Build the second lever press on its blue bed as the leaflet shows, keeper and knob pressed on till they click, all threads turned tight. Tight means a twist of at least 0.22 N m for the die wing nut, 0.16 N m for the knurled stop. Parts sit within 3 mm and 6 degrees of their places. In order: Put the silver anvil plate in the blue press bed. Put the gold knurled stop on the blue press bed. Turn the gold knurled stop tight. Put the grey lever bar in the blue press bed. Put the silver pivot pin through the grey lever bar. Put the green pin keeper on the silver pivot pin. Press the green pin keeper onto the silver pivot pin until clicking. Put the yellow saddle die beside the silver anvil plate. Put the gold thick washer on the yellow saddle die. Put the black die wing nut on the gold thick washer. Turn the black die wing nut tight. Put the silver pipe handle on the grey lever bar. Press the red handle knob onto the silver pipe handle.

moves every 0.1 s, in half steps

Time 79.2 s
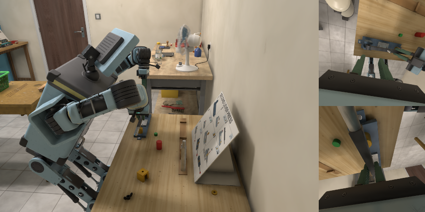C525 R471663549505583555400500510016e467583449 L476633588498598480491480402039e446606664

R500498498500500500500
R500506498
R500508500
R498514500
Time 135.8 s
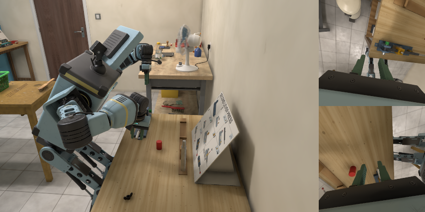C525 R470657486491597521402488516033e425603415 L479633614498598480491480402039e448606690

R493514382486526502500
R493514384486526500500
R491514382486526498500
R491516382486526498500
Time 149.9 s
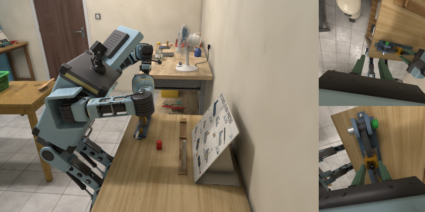C525 R472662562500600500599500488029e480609485 L479633614498598480491480402039e449606690

hold
hold
hold
R500500500500504500500
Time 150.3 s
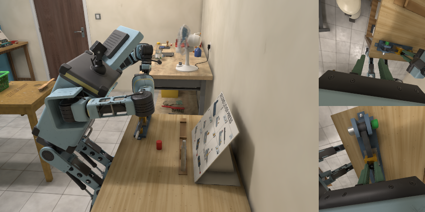C525 R472662562500600500599500488014e480609485 L479633614498598480491480402039e449606690

R500500500500540500500
R500500500500586500500e498484500
R500500500500612500500
R502500500500616500500
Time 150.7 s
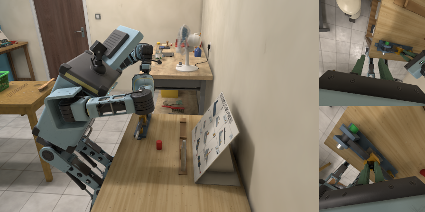C525 R472662562500600500573500432014e479607485 L479633614498598480491480402039e449606690

R502500500500620500500
R502500500500620500500e496478500
R502500498500620498500
R502500498500620498500
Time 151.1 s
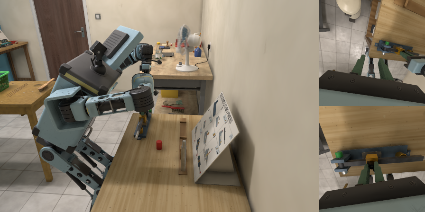C525 R472662563500600500494500400014e479603485 L479633614498598480491480402039e449606690

R502500498500620500500
R502500498500620500500
R500500498500618500500e494474500
R500500498500618500500
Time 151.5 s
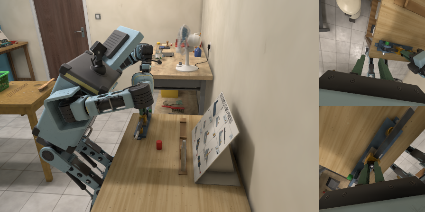C525 R472662563500600500418500442014e478600485 L479633614498598480491480402039e449606690

R500500496500618500500
R500500496500620500500
R498500498498618500500
R498500498498620500500e492470506
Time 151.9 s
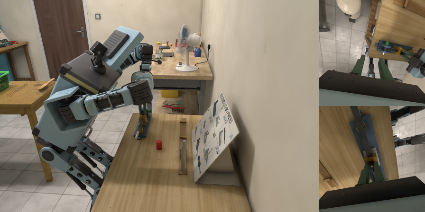C525 R472662562500600500404500526014e477596486 L479633614498598480491480402039e449607690

R498500498500618500500
R498500498500620500500
R498500500500618500500e490470506
R496500500500618502500
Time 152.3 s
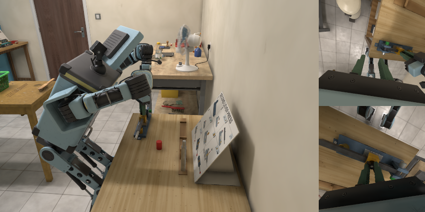C525 R472662562500600500460500592014e475589487 L479633614498598480491480402039e449606690

R496500500500618502500
R498500500500618500500
R498498502500620500500e484464512
R498498502500620500500
